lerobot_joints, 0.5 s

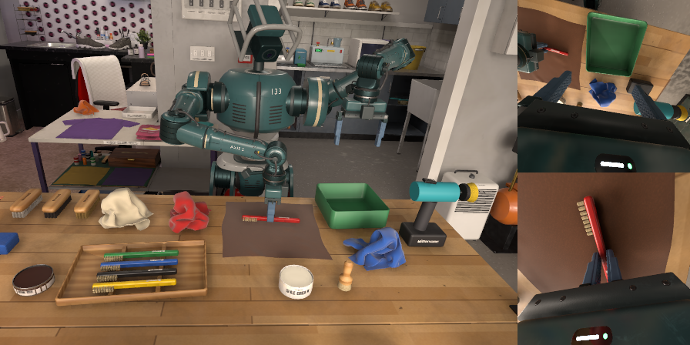R joints 87 7 -98 89 87 -82 -4, 419 45 18, 0 -1 -100, -100 6 0, 12. L joints -22 132 37 108 129 -86 38, 393 282 265, 0 0 -100, 0 100 0, 110. Torso joints 395. Base. Camera 1350 -55 604, -90 5 -43, 3 100 6
{"right_j1.pos": 86.9, "right_j2.pos": 6.6, "right_j3.pos": -97.9, "right_j4.pos": 88.6, "right_j5.pos": 87.0, "right_j6.pos": -82.0, "right_j7.pos": -4.2, "right_grip.pos": 11, "left_j1.pos": -22.0, "left_j2.pos": 131.6, "left_j3.pos": 36.9, "left_j4.pos": 107.7, "left_j5.pos": 128.6, "left_j6.pos": -85.7, "left_j7.pos": 37.5, "left_grip.pos": 100, "t1.pos": 394.8, "forward.pos": 0.0, "left.pos": 0.0, "turn_left.pos": 0.0}

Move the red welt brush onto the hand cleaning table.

{"right_j1.pos": 86.9, "right_j2.pos": 6.7, "right_j3.pos": -98.0, "right_j4.pos": 88.6, "right_j5.pos": 86.9, "right_j6.pos": -82.0, "right_j7.pos": -4.2, "right_grip.pos": 24, "left_j1.pos": -22.0, "left_j2.pos": 131.6, "left_j3.pos": 36.9, "left_j4.pos": 107.7, "left_j5.pos": 128.6, "left_j6.pos": -85.7, "left_j7.pos": 37.5, "left_grip.pos": 100, "t1.pos": 394.8, "forward.pos": 0.0, "left.pos": -0.2, "turn_left.pos": 0.0}
